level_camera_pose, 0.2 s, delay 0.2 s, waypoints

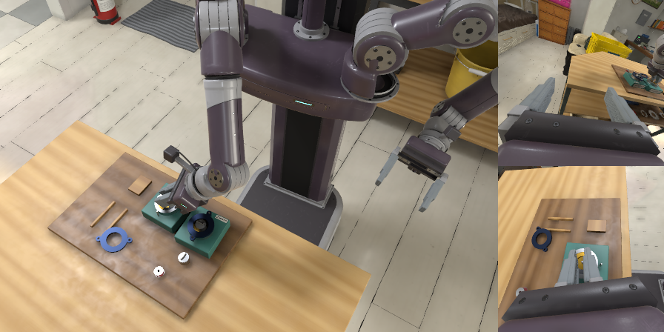R -201 802 530, -69 69 21, 28 -1 96, 14. L 323 756 510, -58 24 -77, -81 -12 57, 94. Base. Camera 876, -1 79 61, 100 1 0
R450701382431569521528499596014 L581689377442524423419488557094 B500500500

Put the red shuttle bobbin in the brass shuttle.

R450700382431570521528499596014 L581689378442524423419488557094 B500501500
